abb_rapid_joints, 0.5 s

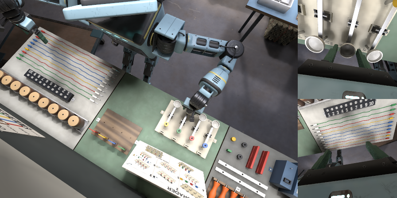R joints 144 67 -84 115 -62 115 -125, 362 -338 381, 0 0 -100, 0 -100 0, 110. L joints 119 115 -106 126 82 -84 11, 244 532 89, 0 0 -100, -1 -100 0, 58. Torso joints 442. Base. Camera 584 440 1107, -27 -15 -95, -48 88 0
T_ROB_R: MoveAbsJ [144.5,66.8,-84.0,114.9,-61.5,115.4,-124.7], vmax, fine, tool0;
T_ROB_R: g_MoveTo 110.0;
T_ROB_L: MoveAbsJ [119.0,114.8,-105.8,126.0,82.0,-83.7,11.3], vmax, fine, tool0;
T_ROB_L: g_MoveTo 57.5;
Set_torso [441.6];
Set_base [0.0,0.0,0.0];

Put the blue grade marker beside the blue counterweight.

T_ROB_R: MoveAbsJ [144.2,66.8,-84.2,115.0,-61.7,115.2,-124.7], vmax, fine, tool0;
T_ROB_L: MoveAbsJ [121.9,105.3,-100.7,126.7,87.2,-90.3,21.0], vmax, fine, tool0;
Set_torso [442.8];
Set_base [-0.2,0.1,0.0];
